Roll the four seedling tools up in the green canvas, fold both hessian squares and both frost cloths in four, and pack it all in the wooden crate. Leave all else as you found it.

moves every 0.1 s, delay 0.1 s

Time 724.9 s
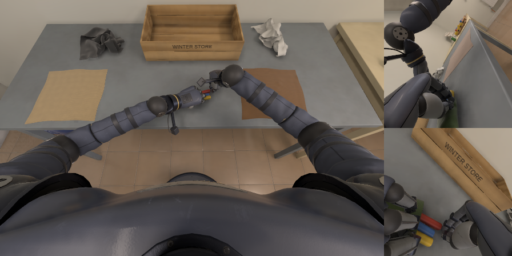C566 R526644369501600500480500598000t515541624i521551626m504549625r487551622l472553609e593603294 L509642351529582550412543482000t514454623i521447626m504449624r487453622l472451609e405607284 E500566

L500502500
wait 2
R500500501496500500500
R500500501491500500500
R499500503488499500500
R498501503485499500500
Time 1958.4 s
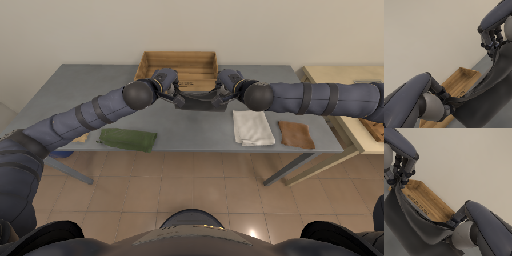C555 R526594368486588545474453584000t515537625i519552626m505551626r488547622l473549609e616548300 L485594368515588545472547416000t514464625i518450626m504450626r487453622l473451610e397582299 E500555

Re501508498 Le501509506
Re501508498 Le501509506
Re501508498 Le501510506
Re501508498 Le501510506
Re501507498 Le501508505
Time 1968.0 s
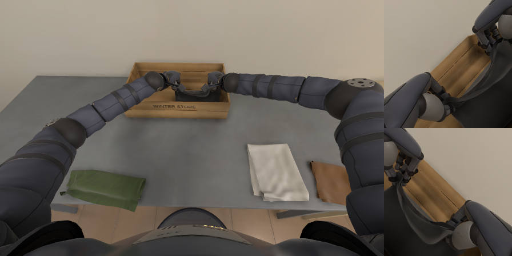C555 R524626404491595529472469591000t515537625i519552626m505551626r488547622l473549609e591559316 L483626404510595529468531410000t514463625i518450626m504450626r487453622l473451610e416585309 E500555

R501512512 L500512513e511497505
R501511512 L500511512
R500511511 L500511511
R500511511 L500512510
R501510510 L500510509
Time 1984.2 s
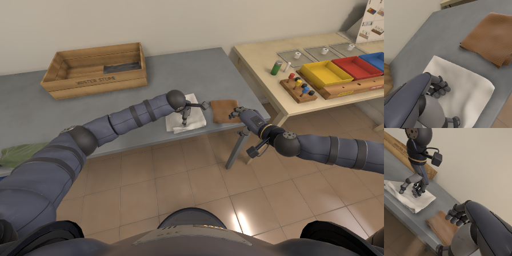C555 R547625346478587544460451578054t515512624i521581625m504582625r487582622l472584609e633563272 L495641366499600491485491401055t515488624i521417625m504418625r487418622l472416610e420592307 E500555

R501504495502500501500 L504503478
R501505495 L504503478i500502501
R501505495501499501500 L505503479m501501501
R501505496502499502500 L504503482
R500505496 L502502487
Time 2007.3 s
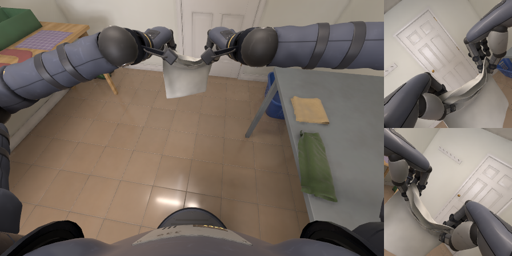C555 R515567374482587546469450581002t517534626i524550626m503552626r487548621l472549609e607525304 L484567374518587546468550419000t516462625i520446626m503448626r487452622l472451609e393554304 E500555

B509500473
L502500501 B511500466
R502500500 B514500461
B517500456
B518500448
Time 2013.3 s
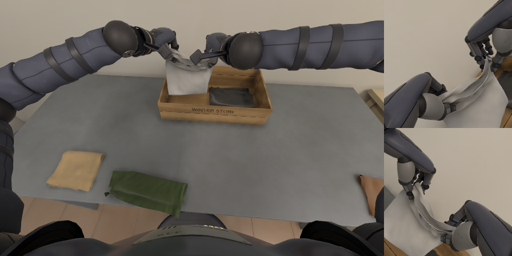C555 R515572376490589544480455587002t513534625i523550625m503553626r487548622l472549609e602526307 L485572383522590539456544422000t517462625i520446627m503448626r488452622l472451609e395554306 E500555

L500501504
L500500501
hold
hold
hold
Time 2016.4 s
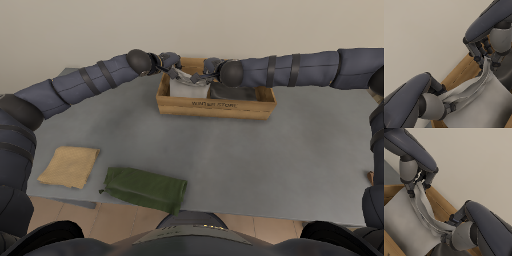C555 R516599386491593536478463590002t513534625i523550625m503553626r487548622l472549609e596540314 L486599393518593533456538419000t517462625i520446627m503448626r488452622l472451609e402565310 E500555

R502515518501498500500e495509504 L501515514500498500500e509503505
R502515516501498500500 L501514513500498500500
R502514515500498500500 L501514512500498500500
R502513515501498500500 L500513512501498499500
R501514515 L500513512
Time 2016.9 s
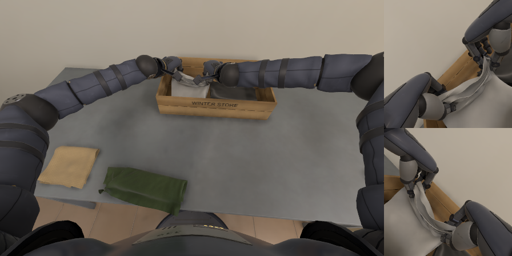C555 R517606395490593536475463589002t513534625i523550625m503553626r487548622l472549609e593543316 L487606400517593533458537417000t517462625i520446627m503448626r488452622l472451609e407567312 E500555

R501513515501499500500 L501514512501499500500
R502512514501498500500 L501513512502498500500
R502512514502498501500 L501512511
R501512514502499501500 L500512511501499500500
R501512513e491507503 L501511511501498499500
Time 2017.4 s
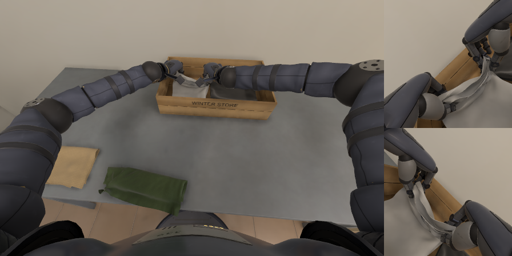C555 R518614404488592538472460588002t513534625i523550625m503553626r487548622l472549609e589551318 L487614408517592536461539417000t517462625i520446627m503448626r488452622l472451609e414572313 E500555

R501511513501499500500 L500511511501498499500
R501511512502498500500 L501511510502499500500
R502511512 L501512510501499500500
R502511512501499501500 L501510511501499500500
R501510512 L500510510501499500500
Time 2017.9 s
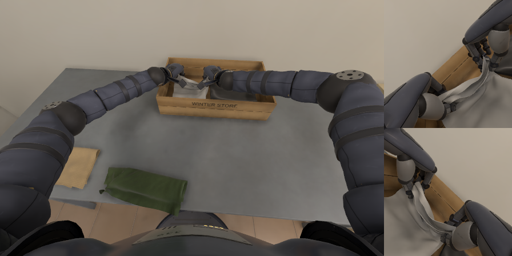C555 R518621411487591539471458586002t513534625i523550625m503553626r487548622l472549609e584557319 L488621414517591538464541417000t517462625i520446627m503448626r488452622l472451609e420576315 E500555

R501510511501499500500 L500510510501499499500
R501509511 L501510510501499499500
R501509510501500500500 L501509509501499500500
R501507509 L501507508501499500500
R501506506501499500500 L500505506
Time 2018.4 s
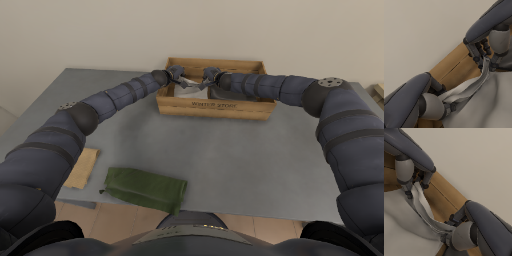C555 R519627417486590541470457585002t513534625i523550625m503553626r487548622l472549609e579562320 L488627419517590540465543417000t517462625i520446627m503448626r488452622l472451609e427578316 E500555

R501505504 L500504504
L500502503501500500500
R500502501 L499500501
hold
hold
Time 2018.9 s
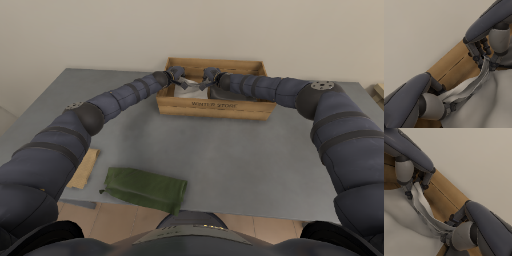C555 R519628419485590541469456585002t513534625i523550625m503553626r487548622l472549609e578564320 L488628421517590541465544417000t517462625i520446627m503448626r488452622l472451609e428578316 E500555

hold
hold
L499501501
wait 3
R500501500500500500500t504524492i497489496m502493497l500501500 Lt500478491i499514495m501506497r500500499l500499500
Rt503516495i498496498m501497498r500504500l500504500 Lt499487495i500508497m501502498r500496500l500496500
Rt502506498i499503499m501502498r500508500l500506500 Lt499498498i501501498m501497499r500492500l499493500
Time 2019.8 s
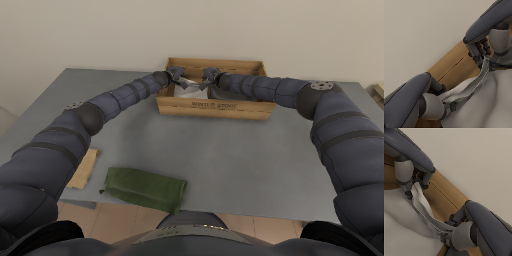C555 R519628419485590541469456584002t513534625i522550626m503553626r487548622l472549609e578564320 L488628421517590541465544417000t517461625i520445627m503448626r488452622l473451609e428578316 E500555

Rt502502499i499507500m500503499r500508500l500509500 Lt498501499i501497499m501496499r500492500l500492500
Ri499503499m500502499l500506500
Li500499499l500497500
R500499501t501497500i499503499m500503500r500505500l500504500 L501499501t499504499i500497499m500496500r500496500l500495500
R500498502i499503499l500504500 L501498502t499505500i500497500r500496500
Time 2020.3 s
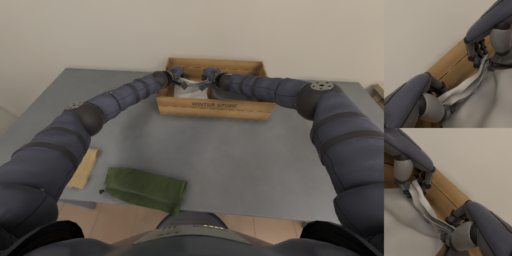C555 R519628419485590541469456585006t515536624i521558626m504557625r487557621l472559609e578564320 L488628421517590541466544417005t515463624i521443625m504443625r487443622l472441609e429578316 E500555

R500498502t500494500i500506499m500505500r500506500l500506500 L501498502t500507500i500495500m500494500r500494500l500494500
R500497503t500496500i500503500 L500498502t500504500
R500497504t500495500i501504501m500505500r500505500l500505500 L500498503t500504500i500495500m500495500r500495500l500495500
R500497504t500497500 L500497504
R500497505t500496500i500504500m500505500r500504500l500504500 L501497505t500504500i500496500m500496500r500496500l500496500
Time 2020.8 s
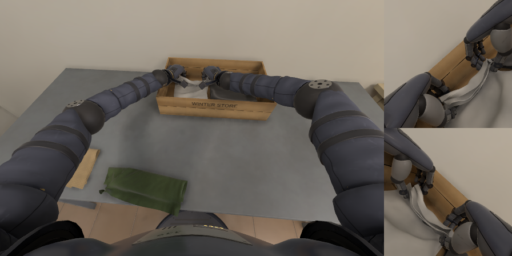C555 R519627420485590541469456584018t515530624i521564625m504563625r487564621l472566609e577563320 L488627423517590541465544417019t515470624i521437625m504436625r487436622l472434609e430576317 E500555

R501496507501500501500l500503500 L501496507r500497500l500497500
R501496509502500501500t500497500r500502500l500503500 L501496509502500499500i500498500r500497500
R502496511502500501500 L501496511
R501495511503500501500t500499500 L501496512502500499500l500499500
R500494510 L501493511503500499500
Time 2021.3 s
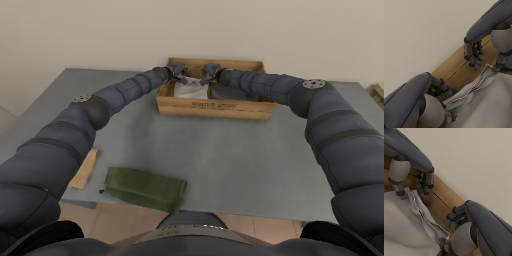C555 R519625426484589544470454583027t515525624i521568625m504568625r487568621l472571609e573564321 L489625428518589542466546418027t515474624i521432625m504432625r487431622l472430609e437572319 E500555

R501490507502500500500t500499500i500501500m500501500r501502500l500501500 L500490507t500502500i500498500m500498500r500499500l500498500
R500483502 L500483502501499500500
R500482498t500498500i500502500m500502500r500502500l500502500 L499482498t501502500i500498500m500498500r500499500l500498500
R500484497 L499484496r500499500
R500489497 L500489497
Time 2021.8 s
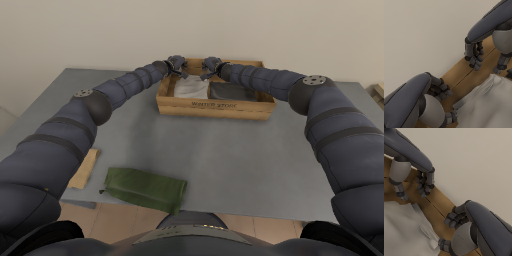C555 R519618428484587546470451582030t515524624i521570625m504570625r488571621l472573609e574559322 L489618430518588545467548419031t515476624i521430625m504430625r487430622l472427609e434570320 E500555

L500495499
R500499500
hold
hold
hold
hold
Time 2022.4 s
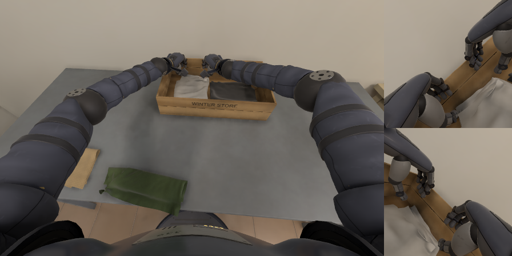C555 R519616427484587546470452582031t515523624i521570625m504570625r487571621l472573609e575558322 L489616429518588545467548419031t515476624i521430625m504430625r487429622l472427609e433570320 E500555

L500500499
hold
hold
hold
R499505499497501500500t500503500m500499500r500498500l500498500
R498509499494501499500t501508499i500497500m500498500r500496500l500495500
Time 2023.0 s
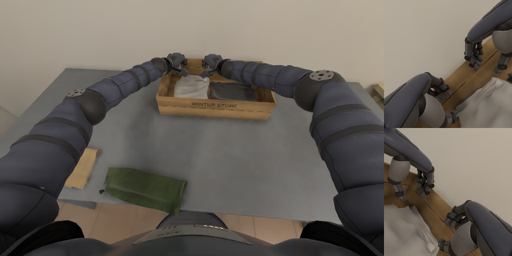C555 R519617427484588544470453583031t515524624i521570625m504570625r487570621l472573609e573557322 L489616429518588545467548419031t515476624i521430625m504430625r487429622l472427609e433570320 E500555

R497511499493501497500t500504500i500496500m500496500r500496500
R498512499492501497500t500502500i500496500m500496500r500496500l500497500
R500512499493501497500i501500500m500499500r500498500e471487504
R500508500496501498500t500506499i500498500m500499500e480495502
R499508500497501499500t500501500i500499500e488502500 L501499500
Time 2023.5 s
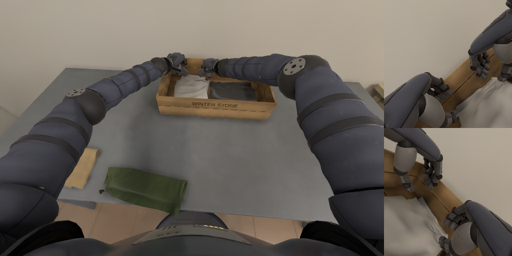C555 R519622426489593534469464588023t515529624i521567625m504566625r487565621l472568609e562550324 L489615429518588545467548419031t515476624i521430625m504430625r487429622l472427609e433570320 E500555

R500508501498500499500t500506498i500496499m500497499e496510500 Le500500500
R500510500497500499500t500499500i500499500m500499500l501499500e504518499
R501509500t500504500i500498500m500499500e503516500
R500509499498499500500t501508498i500496499m500498499e501512498
R500506500t500496501i500501500m500500501e500509498
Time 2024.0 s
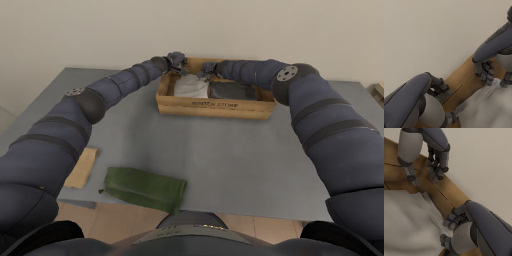C555 R518627426490595530469469590012t516536623i521562625m504564625r487565621l473567609e560556323 L489615429518588545467548419031t515476624i521430625m504430625r487429622l472427609e433569320 E500555

R500505500t500497501i500501501m500500501r500494500l500494500e501508498
R500503500t500501500i500499500m500499500e502507499
R500502500t501510497i500494498m500497498r500495500e502505499
R500502500t501512496i500493498m500496498l500498500e501504499
Rr500499500e500503500
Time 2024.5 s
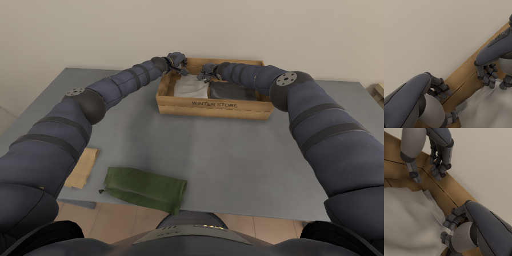C555 R518629426489595529469469590003t516541621i521559624m504561624r487559621l473561609e560560323 L489615429518588545467548419031t515476624i521430625m504430625r487429622l472427609e433569320 E500555

Rt500504499
Rr500499500
Rt500504499m500499500l500499500
R500501500i499497499m500498500r500498500
Rt500504499l500499500e501504500
R500501500l500499500
Ri500496499
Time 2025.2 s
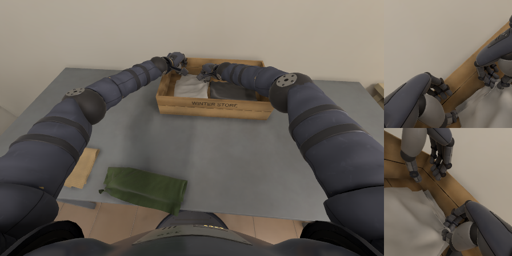C555 R518629426490595529469469590001t516543621i520558624m504560624r487557621l473559609e561561323 L489615429518588545467548419031t515476624i521430625m504430625r487429622l472427609e433569320 E500555

Rt500504499
Rl500499500
Rt500505498i500495499m500498500r500499500
hold
R500500500e501502500
R500497500501500500500t500506498m501497499r500499500l500499500e504498500
R501494499502500500500e507493501
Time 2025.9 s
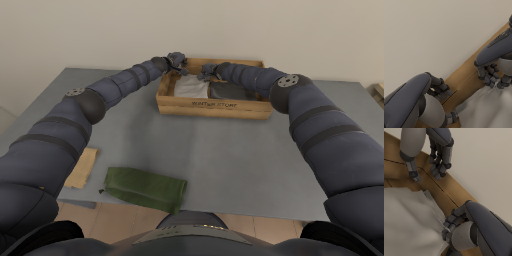C555 R518629426489595530469469590001t516543622i521558624m504559625r487556621l472558609e561561323 L489615429518588545467548419031t515476624i521430625m504430625r487429622l472427609e433569320 E500555

R501489498503500501500e512489500
R501485496504500502500i500494498e520492499
R501484496505500502500e524500497
R502484497505501502500
R503484496505501501500
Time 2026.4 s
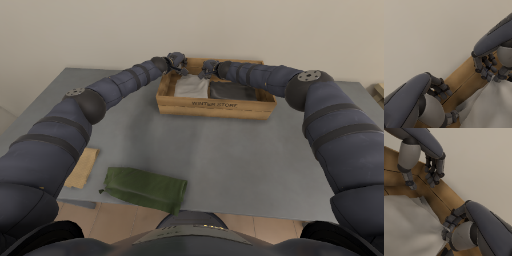C555 R519621425487592537471461587000t516543622i521558625m505558624r487555621l472557609e572559322 L489615429518588545467548419031t515476624i521430625m504430625r487429622l472427609e433569320 E500555

R504483496505501501500
R506488498505501502500
R507494499504501501500
R507499501503502501500
R507502504502502501500
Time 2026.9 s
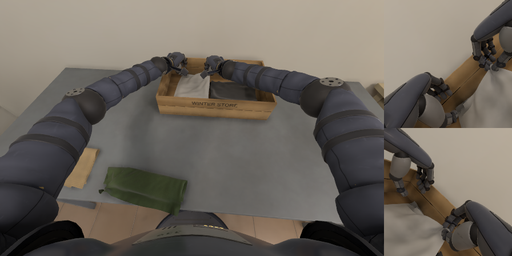C555 R522616424486588545474453584000t516543622i521558625m505558624r487555621l472557609e580562320 L489615429518588545467548419031t515476624i521430625m504430625r487429622l472427609e433569320 E500555

R506505504
R504504503501501500500
R502503501501501500500
hold
hold
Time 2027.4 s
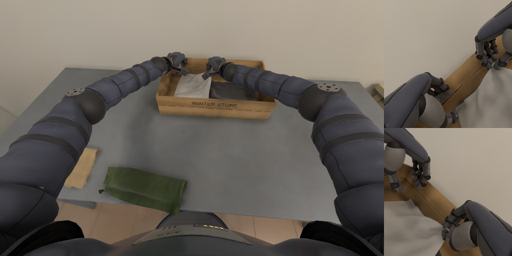C555 R524618426487588547476452584000t516543622i521558625m505558624r487555621l472557609e580565319 L489615429518588545467548419031t515476624i521430625m504430625r487429622l472427609e433569320 E500555

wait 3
R500502502
R501505503
R501509504499500500500
R500511504
R499511503499500500500
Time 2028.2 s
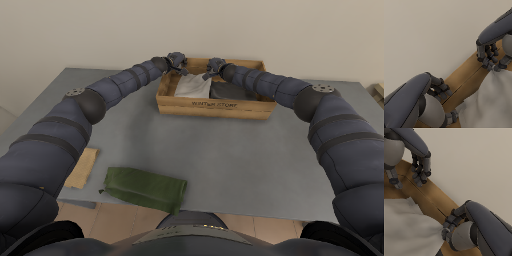C555 R524621427487588546476452585000t516543622i521558625m505558624r487555621l472557609e577566320 L489615429518588545467548419031t515476624i521430625m504430625r487429622l472427609e433569320 E500555

R500511503
R500512503499500499500
R500512502
R499508501
R500506501499500500500
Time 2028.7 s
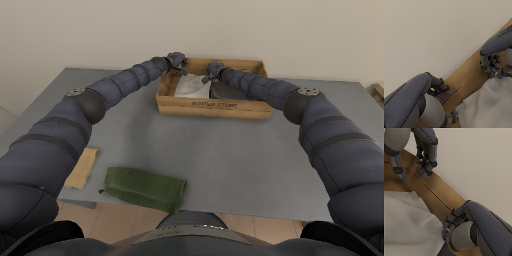C555 R524627429488589544475454585000t516543622i521558625m505558624r487555621l472557609e572569320 L489615429518588545467548419031t515476624i521430625m504430625r487429622l472427609e433569320 E500555

hold
hold
Rt500502499i500496499m500499500r500501500l500501500
R500498500t499494501i500502500m499503500r500506500l500506500
R500497500t499487503i500506501m499506501r500510500l499510500
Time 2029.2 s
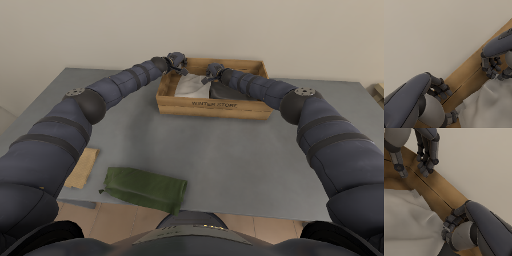C555 R524628429488589544475455586002t516541622i521558625m504559625r487557621l472559609e571569320 L489615429518588545467548419031t515476624i521430625m504430625r487429622l472427609e433569320 E500555

R500497500m500505501r500507500l500507500
R500495499t499490501i500506500m500505500r500506500l500506500
R500493499t500495500i500503500r500503500
R501488499501500500500t500497500i500503500r500503500
R501485499i500501500
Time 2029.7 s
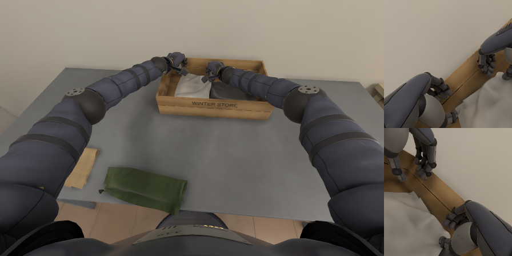C555 R524624429488589544475454585023t515528624i521566625m504566625r487567621l472569609e573567320 L489615429518588545467548419031t515476624i521430625m504430625r487429622l472427609e433569320 E500555

R502485499501500501500
R501489498
R501494499
hold
hold
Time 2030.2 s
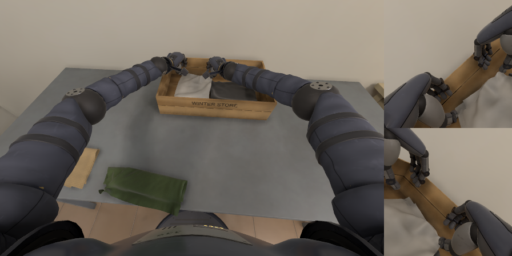C555 R525619428487588545476453585024t515527625i521566625m504566625r487568621l472569609e576564320 L489615429518588545467548419031t515476624i521430625m504430625r487429622l472427609e433569320 E500555

R500492495t500499500i500502501m500502501r500501500l500502500e507492501 L500493497t500502500i500499500m500499500r500499500l500499500
R502482490t500496500i500504501m500504501r500503500l500504500 L501484493t500504500i500497500m500497500r500497500l500497500
R507474485i500503500 L501476488
R510470481500500500500i500502500r500503500l500503500 L502472485499500500500t500503500i500497500m500497500r500497500l500497500e479487498
R513469480t500497500i500503500m500503500r500503500l500503500 L503473484
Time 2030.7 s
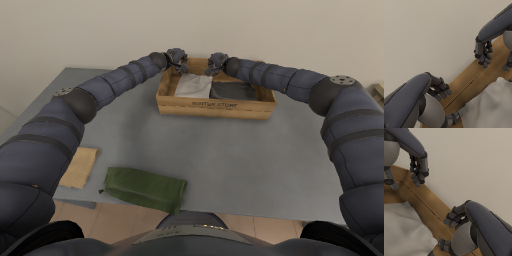C555 R528609422487588545476453585031t515523625i521570626m504570626r487571621l472573609e587557318 L489605425518588544467548419038t515480624i521427625m504427625r487426622l472424609e425566319 E500555

R515472480i500503500r500503500 L505476483499501501500t500502500i500498500m500498500r500498500l500498500
R521475480t500497500i500503500m500503500r500503500l501503500 L510478482498501501500
R527476480499501500500i500502500m500502500e531479484 L515480482t500502500i500498500m500498500r500498500l500498500
R534478480t500497500i500503500m500503500r500503500l500503500e531477481 L522482482499500500500e499496499
R539480481498501499500t500497500e531480478 L526483482499500501500t500502500i500498500m500498500r500498500e507495503
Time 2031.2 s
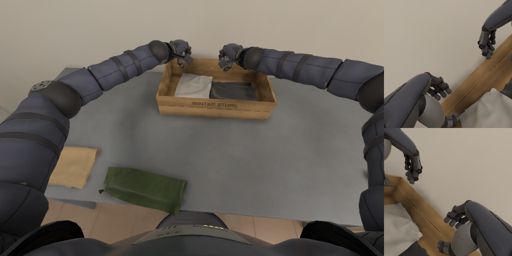C555 R541595411488588545477453585039t515520625i521574626m504574626r487575621l473577609e605547309 L496594415517589543466546418043t515482624i521424625m504424625r487423622l472421609e421562319 E500555

R539484483t500497500i500502500m500503500r500502500l500503500e528484477 L528486483498500501500r500499500l500499500e511494504
R536487486498501500500i500502500r500502500 L527489485e513494505
R529492489 L520493489
R520494493499501500500 L514495492
R509497496 L507498496499500500500
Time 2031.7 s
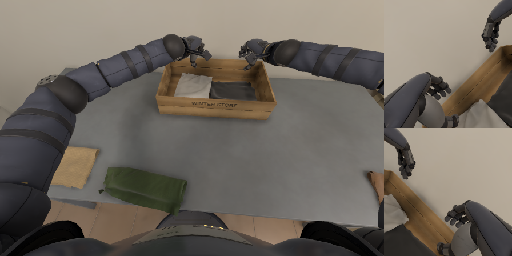C555 R558589404489589543478455587045t515517625i521577626m504577626r487578621l473580610e615541300 L508588408516590541466544417046t515483624i522423625m504423625r487422622l472420609e425560320 E500555

R502499499
hold
hold
hold
B500500493
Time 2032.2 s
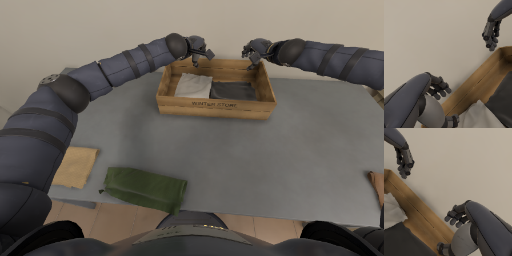C555 R559588404489590543478456587045t515517625i521577626m504577626r487578621l473580610e617540298 L509588407516590540466544417046t515483624i522423625m504423625r487422622l472420609e427560321 E500555

B499500480
B499500465
R503499499 L503499499 B498500453
L504499499 B498500443
R502500498 B498500435
